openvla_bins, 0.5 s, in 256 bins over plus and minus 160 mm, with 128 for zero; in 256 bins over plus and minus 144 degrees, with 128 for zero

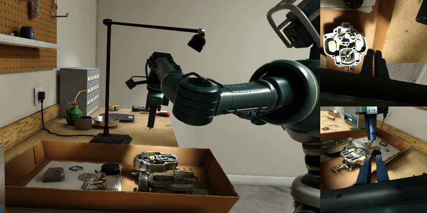R 79 27 1047, -72 27 -63, -66 -55 51, 12. L -30 55 933, -16 89 42, 7 -41 91, 6. Camera 368, 6 -99 -16

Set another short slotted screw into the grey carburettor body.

128 128 128 128 128 128 29 122 139 128 130 82 108 10
